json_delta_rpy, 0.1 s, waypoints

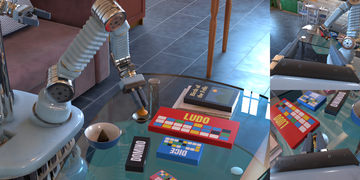R 216 -480 71, -46 -67 -59, -83 56 0, 14. L 368 95 288, 11 -98 -16, -99 -11 1, 94. Camera -1182 -1134 984, 79 39 -48, 44 -90 0

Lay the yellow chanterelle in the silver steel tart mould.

{"right": {"position": {"x": -3.1, "y": 0.0, "z": -3.4}, "rotation": {"roll": -0.4, "pitch": -0.2, "yaw": -0.5}, "grip": 0.13}, "left": {"position": {"x": 0.0, "y": 0.2, "z": -0.3}, "rotation": {"roll": 0.0, "pitch": -0.1, "yaw": 0.0}}}
